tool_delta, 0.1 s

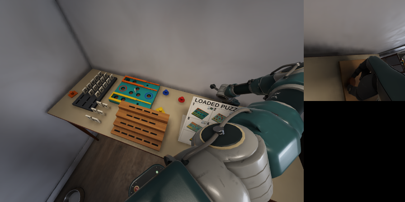R 521 666 404, 10 97 -24, 93 -1 37, 9, tips 15 29 124, 16 62 126, 6 44 71, -10 40 63, -21 39 56. Base. Head -34 54. Camera 690, 0 82 58, 100 0 0

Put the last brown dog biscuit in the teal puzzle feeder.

R500500500500500500491t501506499i501494498m500500498r500500497l500500498 B500500500 E501500
